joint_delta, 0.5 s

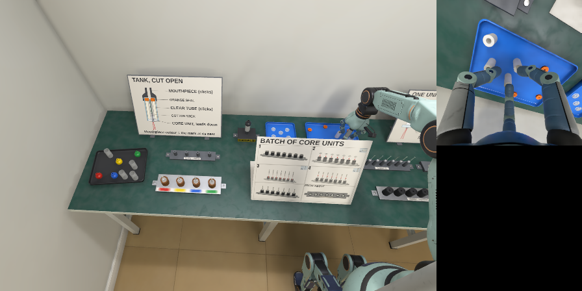R joints -3 41 73 -1 56 -80, 583 29 72, -1 0 -100, 12 99 0, 33, tips 0 -24 147, 21 12 147, -21 12 146. Torso joints 218. Base. Camera -90 588 996, 54 4 -84, 5 -100 -2

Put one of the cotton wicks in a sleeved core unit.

R539519465509516565499i500500500m500500500 B500500500
